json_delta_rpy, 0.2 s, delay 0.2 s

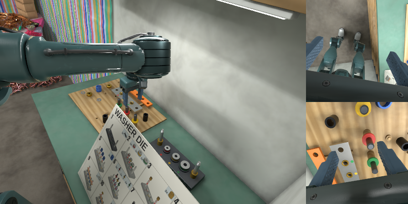R 329 -567 126, 0 -1 -100, -43 90 -1, 68. L 457 -15 438, 0 0 -100, 0 -100 0, 110. Base. Camera -308 -421 637, 74 -28 -62, -26 -96 12

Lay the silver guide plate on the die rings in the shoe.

{"right": {"position": {"x": 44.4, "y": -1.1, "z": -13.6}}}
